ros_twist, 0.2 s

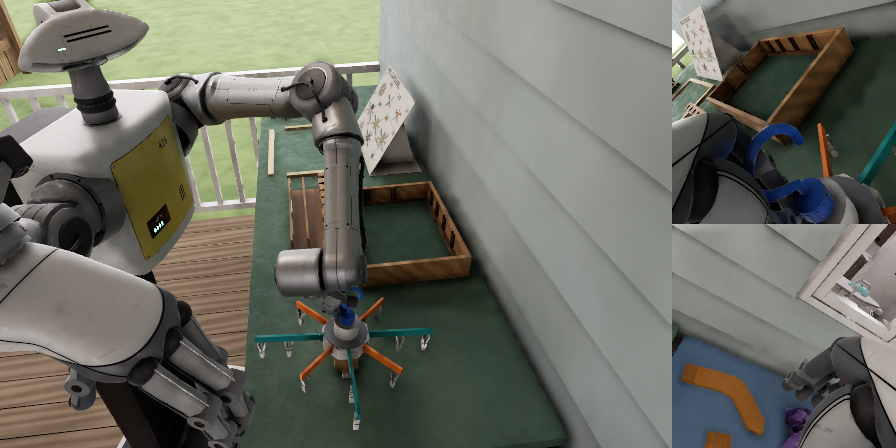R 438 -531 549, 0 0 -100, 100 0 0, 104, tips 9 -10 133, 25 112 135, 7 113 135, -11 113 131. L 477 -71 148, -2 1 -100, -17 -99 0, 0, tips 19 -49 130, 21 -59 134, 6 -55 133, -11 -55 132. Base. Camera 614 -702 852, -16 79 -59, 98 17 -4

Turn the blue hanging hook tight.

right_twist: {linear: {x: 0.000, y: 0.000, z: 0.000}, angular: {x: 0.00, y: 0.00, z: 0.00}}
right_gripper: {position: 0.104}
right_thumb: {thumb_x: 0.000, thumb_y: 0.000, thumb_z: 0.000}
right_index: {index_x: 0.000, index_y: 0.000, index_z: 0.000}
right_middle: {middle_x: 0.000, middle_y: 0.000, middle_z: 0.000}
right_ring: {ring_x: 0.000, ring_y: 0.000, ring_z: 0.000}
left_twist: {linear: {x: 0.000, y: 0.000, z: 0.000}, angular: {x: 0.01, y: 0.02, z: -0.94}}
left_gripper: {position: 0.000}
left_thumb: {thumb_x: 0.000, thumb_y: 0.000, thumb_z: 0.000}
left_index: {index_x: 0.000, index_y: 0.000, index_z: 0.000}
left_middle: {middle_x: 0.000, middle_y: 0.000, middle_z: 0.000}
left_ring: {ring_x: 0.000, ring_y: 0.000, ring_z: 0.000}
cmd_vel: {linear: {x: 0.000, y: 0.000}, angular: {z: 0.00}}
